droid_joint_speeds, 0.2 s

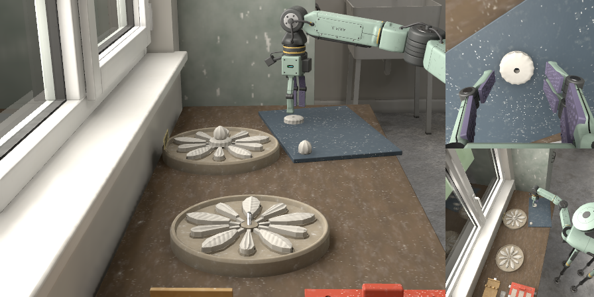R joints 63 99 -85 63 -84 99 1, 773 -333 61, 0 0 -100, -1 -100 0, 70. Torso joints 619. Base. Camera 268 1576 582, 34 -89 -31, -94 -35 -3

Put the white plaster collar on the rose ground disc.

[0.01, -0.02, -0.01, 0.05, -0.01, -0.02, 0.04, 0.42, 0.000, 0.000, 0.000, 0.00]
